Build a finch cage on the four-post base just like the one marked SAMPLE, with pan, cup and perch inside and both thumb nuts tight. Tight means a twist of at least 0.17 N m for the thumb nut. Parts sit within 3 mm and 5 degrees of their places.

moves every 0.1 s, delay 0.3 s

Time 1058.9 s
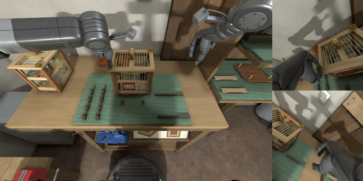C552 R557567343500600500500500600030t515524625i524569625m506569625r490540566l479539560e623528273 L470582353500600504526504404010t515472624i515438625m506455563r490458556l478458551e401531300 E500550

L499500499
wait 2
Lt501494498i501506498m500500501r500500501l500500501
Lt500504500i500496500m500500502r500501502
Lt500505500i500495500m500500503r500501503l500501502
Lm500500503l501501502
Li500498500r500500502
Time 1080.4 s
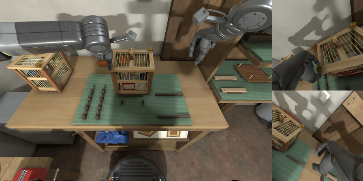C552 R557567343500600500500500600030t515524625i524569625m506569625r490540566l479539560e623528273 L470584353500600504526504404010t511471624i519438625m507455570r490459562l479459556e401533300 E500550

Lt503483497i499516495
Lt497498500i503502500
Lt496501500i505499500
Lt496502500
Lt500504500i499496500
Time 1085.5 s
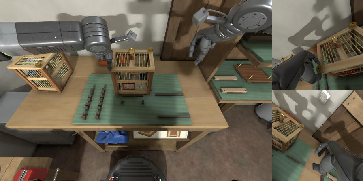C552 R557567343500600500500500600030t515524625i524569625m506569625r490540566l479539560e623528273 L470585353500600504526504404016t512475625i518433626m507455570r490459562l479459556e401533300 E500550

Lt499486497i503514496
Lt499486497
Lt498485496i504514495
Lt498484496i504515495
Lt498483497i504515495
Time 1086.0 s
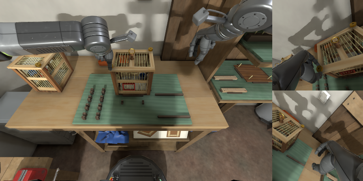C552 R557567343500600500500500600030t515524625i524569625m506569625r490540566l479539560e623528273 L470585353500600504526504404011t513472624i516438626m507455570r490459562l479459556e401533300 E500550

Lt500483497i502516495
Lt502483498i501515496
Lt504484498i499515496
Lt498498500i503502500
Lt496501500i503499500
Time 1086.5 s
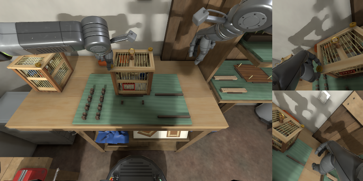C552 R557567343500600500500500600030t515524625i524569625m506569625r490540566l479539560e623528273 L470585353500600504526504404006t505469624i524440625m507455570r490459562l479459556e401533300 E500550

Lt496502500i503497500
Lt499504500i500496500
Lt506507500i495493500
Lt513508500i489493500
Lt514506500i487495500
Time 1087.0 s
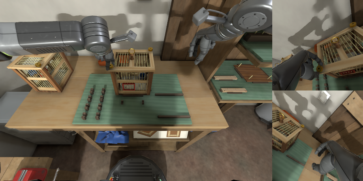C552 R557567343500600500500500600030t515524625i524569625m506569625r490540566l479539560e623528273 L470584353500600504526504404004t499468624i530442626m507455570r490459562l479459556e401533300 E500550

Lt510500499i491500499
Lt505492498i497508498
Lt502486498i500514497
Lt501485497i501515496
Lt498486497i502514496
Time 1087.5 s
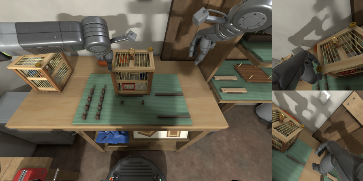C552 R557567343500600500500500600030t515524625i524569625m506569625r490540566l479539560e623528273 L470585353500600504526504404015t514474624i516435625m507455570r490459562l479459556e401533300 E500550

Lt498486497i503514496
Lt498485497i504514496
Lt498484497i504514496
Li504515495
Lt499483496i503516495
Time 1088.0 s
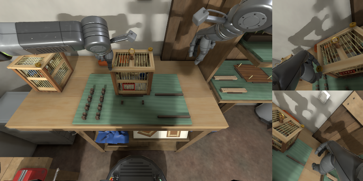C552 R557567343500600500500500600030t515524625i524569625m506569625r490540566l479539560e623528273 L470584353500600504526504403011t512472624i517438625m507455570r490459562l479459556e401533300 E500550

Lt500483497
Lt502483497i500516495
hold
Lt496499500i503501500
Lt496502500i503497500
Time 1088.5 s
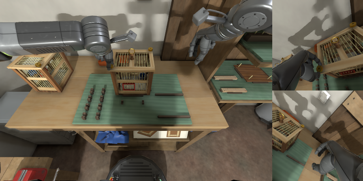C552 R557567343500600500500500600030t515524625i524569625m506569625r490540566l479539560e623528273 L470584353500600504526504404006t504469624i525441625m507455570r490459562l479459556e401533300 E500550

Lt498504500i502496500
Lt503506500i497494500
Lt510508500i491492500
Lt514507500i487493500
Lt512503500i489498500
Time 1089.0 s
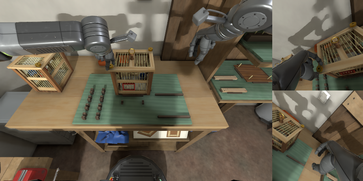C552 R557567343500600500500500600030t515524625i524569625m506569625r490540566l479539560e623528273 L470585353500600504526504404006t499468624i531441625m507455570r490459562l479459556e401533300 E500550

Lt507496499i494505499
Lt503488498i499512498
Lt501484497i501515497
Lt498486497i502514496
Lt498486497i503514496
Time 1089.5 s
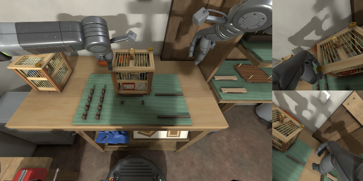C552 R557567343500600500500500600030t515524625i524569625m506569625r490540566l479539560e623528273 L470585353500600504526504404013t515474624i516436625m507455570r490459562l479459556e401533300 E500550

hold
Lt498485497i504514496
Lt498484497i504515496
Lt498483497
Lt500483497i502516495
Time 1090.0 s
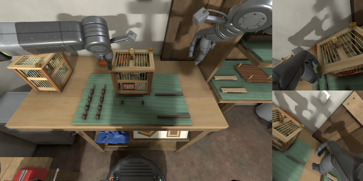C552 R557567343500600500500500600030t515524625i524569625m506569625r490540566l479539560e623528273 L470584353500600504526504404010t512472624i517438625m507455570r490459562l479459556e401533300 E500550

Lt501482497i500516495
hold
Lt497498500i502501500
Lt496501500i504498500
Lt497502500i504498500
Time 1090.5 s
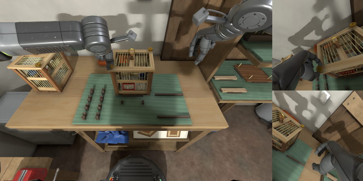C552 R557567343500600500500500600030t515524625i524569625m506569625r490540566l479539560e623528273 L470584353500600504526504404003t503467624i527443626m507455570r490459562l479459556e401533300 E500550

Lt501504500i500496500
Lt507507500i493493500
Lt513508500i488493500
Lt513506500i487495500
Lt509499499i492502499
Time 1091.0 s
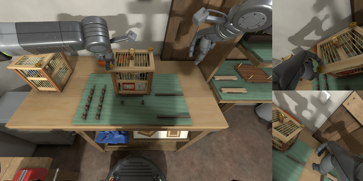C552 R557567343500600500500500600030t515524625i524569625m506569625r490540566l479539560e623528273 L470585353500600504526504404007t500469624i529439626m507455570r490459562l479459556e401533300 E500550

Lt504491498i497509498
Lt502485497i501515496
Lt498485497i502515496
Li503514496
hold
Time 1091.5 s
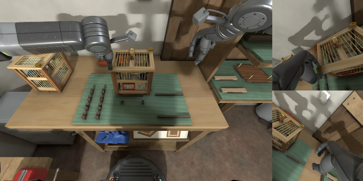C552 R557567343500600500500500600030t515524625i524569625m506569625r490540566l479539560e623528273 L470585353500600504526504404012t515473624i515437625m507455570r490459562l479459556e401533300 E500550

Lt499485497i504514496
Lt498484497i504515496
hold
Lt499483497i502515495
L499500499t501483497i501516495
Lt502483497
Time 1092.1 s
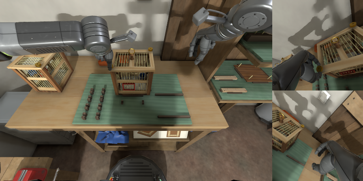C552 R557567343500600500500500600030t515524625i524569625m506569625r490540566l479539560e623528273 L470584353500600504526504404010t510471625i520438626m507455570r490459562l479459556e401533300 E500550

Lt497497500i503503500
Lt496500500i503500500
Lt496501500i504499500
Lt499503500i502497500
Lt505506500i496494500
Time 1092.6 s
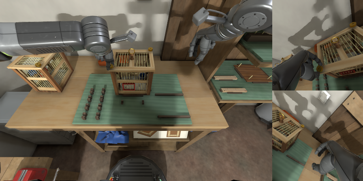C552 R557567343500600500500500600030t515524625i524569625m506569625r490540566l479539560e623528273 L470584353500600504526504404004t502467624i528442626m507455570r490459562l479459556e401533300 E500550

Lt511508500i489493500
Lt514507500i487494500
Lt510502499i490499499
Lt506494499i496506499
Lt503487498i500513497
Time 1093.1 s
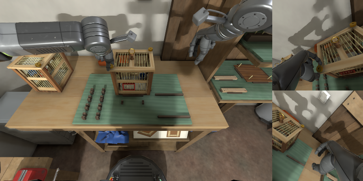C552 R557567343500600500500500600030t515524625i524569625m506569625r490540566l479539560e623528273 L470585353500600504526504404012t505472625i525436626m507455570r490459562l479459556e401533300 E500550

Lt502485497i501515496
Lt498486497
Li503514496
Lt497485497
Li504514496
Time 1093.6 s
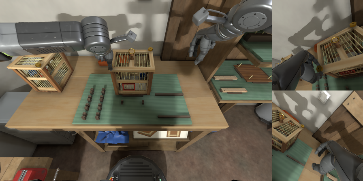C552 R557567343500600500500500600030t515524625i524569625m506569625r490540566l479539560e623528273 L470585353500600504526504404011t515472624i516438625m507455570r490459562l479459556e401533300 E500550

Lt498484496i503515495
Lt499483497i503515496
Lt500483497i502515495
Lt502483497i501515495
Li499515495
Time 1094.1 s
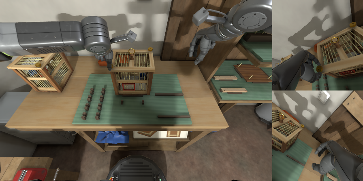C552 R557567343500600500500500600030t515524625i524569625m506569625r490540566l479539560e623528273 L470585353500600504526504404009t509471624i520439626m507455570r490459562l479459556e401533300 E500550

Lt497499500i503501500
Lt495502500i503498500
Lt497503500i502496500
Lt502505500i498494500
Lt509507500i492493500
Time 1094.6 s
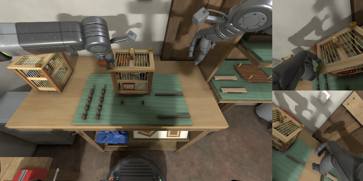C552 R557567343500600500500500600030t515524625i524569625m506569625r490540566l479539560e623528273 L470585353500600504526504404002t502466624i529444625m507455570r490459562l479459556e401533300 E500550

Lt513507500i487493500
Lt512504500i488497500
Lt507498499i493503499
Lt504490498i499511498
Lt502485497i501515497
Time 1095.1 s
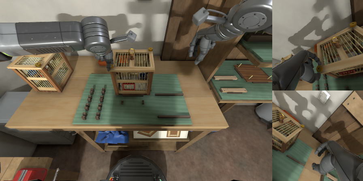C552 R557567343500600500500500600030t515524625i524569625m506569625r490540566l479539560e623528273 L470585353500600504526504404014t508474624i522435625m507455570r490459562l479459556e401533300 E500550

Lt499485497i502514496
hold
Lt498486497i503514496
Lt498485497i504514496
Lt498484497i504514496
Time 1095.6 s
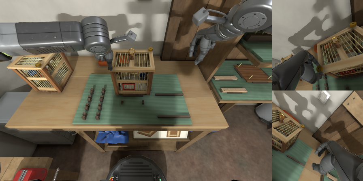C552 R557567343500600500500500600030t515524625i524569625m506569625r490540566l479539560e623528273 L470585353500600504526504404011t514472624i515438625m507455570r490459562l479459556e401533300 E500550

Lt499483497i504515496
Lt500483497
Lt502483497i501515495
Li499515495
Lt497498500i503503500
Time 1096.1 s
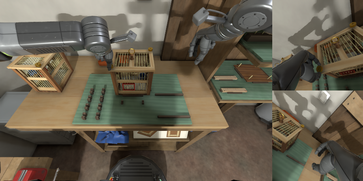C552 R557567343500600500500500600030t515524625i524569625m506569625r490540566l479539560e623528273 L470585353500600504526504404007t506469624i523440626m507455570r490459562l479459556e401533300 E500550

Lt496501500i504500500
Lt496502500i504498500
Lt500503500i501496499
Lt506506500i495493500
Lt512508500i489493500
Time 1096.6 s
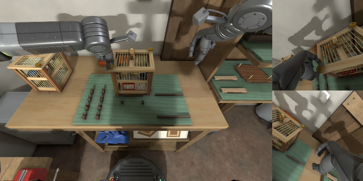C552 R557567343500600500500500600030t515524625i524569625m506569625r490540566l479539560e623528273 L470585353500600504526504404004t501467624i529442626m507455570r490459562l479459556e401533300 E500550

Lt514506500i487495500
Lt510501499i491500499
Lt505493499i496508499
Lt502486497i500514497
Lt501485497i501515497
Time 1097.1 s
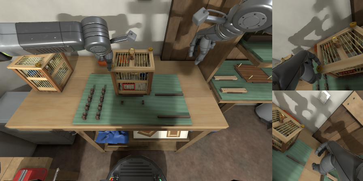C552 R557567343500600500500500600030t515524625i524569625m506569625r490540566l479539560e623528273 L470585353500600504526504404016t511475624i520434625m507455570r490459562l479459556e401533300 E500550

Lt498486497i503514496
Lt498486497
Lt498485497i504514495
Lt498484497i504515495
Lt498483497
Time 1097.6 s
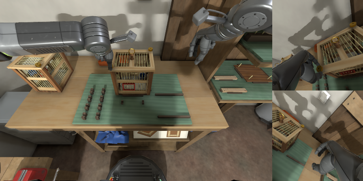C552 R557567343500600500500500600030t515524625i524569625m506569625r490540566l479539560e623528273 L470585353500600504526504404011t514472624i516438626m507455570r490459562l479459556e401533300 E500550

Lt499483497i502515496
Lt500482497i501516495
hold
Lt504484497i498515495
Lt497500500i503500500
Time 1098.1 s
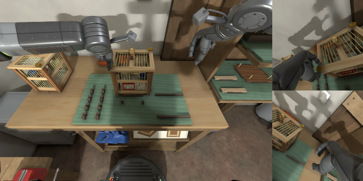C552 R557567343500600500500500600030t515524625i524569625m506569625r490540566l479539560e623528273 L470585353500600504526504404007t506469625i524440626m507455570r490459562l479459556e401533300 E500550

Lt496502500i504498500
Lt497504500i502496500
Lt503506500i497494500
Lt510508500i491492500
Lt514507500i487493500
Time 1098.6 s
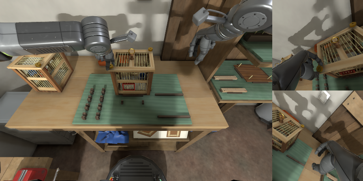C552 R557567343500600500500500600030t515524625i524569625m506569625r490540566l479539560e623528273 L470585353500600504526504404004t499467624i530442625m507455570r490459562l479459556e401533300 E500550

Lt512503500i489498500
Lt507496499i494505499
Lt503488498i499512498
Lt501484497i501515497
Lt498486497i502514496
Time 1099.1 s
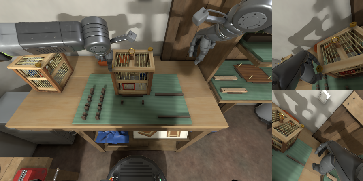C552 R557567343500600500500500600030t515524625i524569625m506569625r490540566l479539560e623528273 L470585353500600504526504404016t514475624i516434625m507455570r490459562l479459556e401533300 E500550

Lt498486497i503514496
Lt498486496
Lt498485496i504514495
Lt498484496i504515495
Lt498483497
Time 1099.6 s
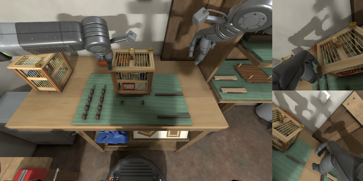C552 R557567343500600500500500600030t515524625i524569625m506569625r490540566l479539560e623528273 L470585353500600504526504404011t513472624i517438626m507455570r490459562l479459556e401533300 E500550

Lt500483497i502515495
Lt501482498i500516496
hold
Lt498498500i503502500
Lt496501500i504499499
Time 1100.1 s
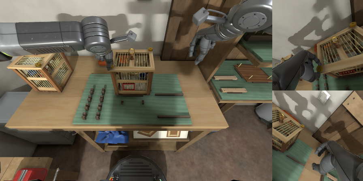C552 R557567343500600500500500600030t515524625i524569625m506569625r490540566l479539560e623528273 L470585353500600504526504404006t505468624i525441625m507455570r490459562l479459556e401533300 E500550

Lt496502500i504498499
L499500499t501504500i500495500
Lt508507500i494493500
Lt513508500i488493500
Lt513506500i487495500
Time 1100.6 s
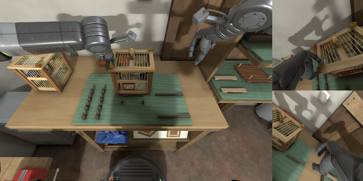C552 R557567343500600500500500600030t515524625i524569625m506569625r490540566l479539560e623528273 L470585353500600504526504404005t498468625i531441625m507455570r490459562l479459556e401533300 E500550

Lt509499499i492501499
Lt504491498i497509498
Lt502485497i501515497
Lt498485497i502515497
hold
